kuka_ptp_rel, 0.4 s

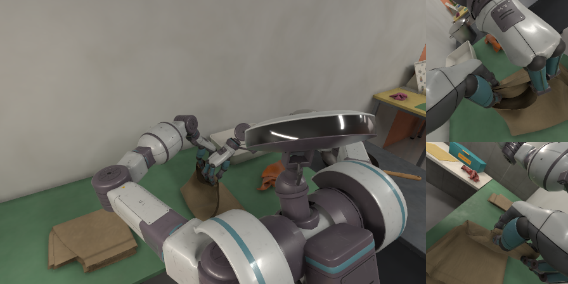R joints 99 56 -77 110 111 -54 -46, 635 -110 153, 1 17 -99, 3 99 17, 0, tips 21 51 151, 31 71 154, 5 72 153. L joints 108 18 -82 80 96 -70 -33, 751 -117 153, -1 16 -99, 3 99 16, 0, tips 23 -53 151, 31 -72 154, 6 -68 153. Torso joints 439. Base. Camera -189 421 962, 72 -45 -53, -52 -86 3

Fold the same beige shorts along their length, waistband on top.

R: PTP_REL {A1 -5.30, A2 3.20, A3 2.24, A4 -1.63, A5 5.26, A6 1.69, A7 -9.22}
L: PTP_REL {A1 0.10, A2 -4.75, A3 -2.80, A4 -3.62, A5 -2.12, A6 -0.24, A7 1.47}
L: SET_middle({middle_x 0.0, middle_y 0.9, middle_z -0.1})
SET_torso({t1 0.9})
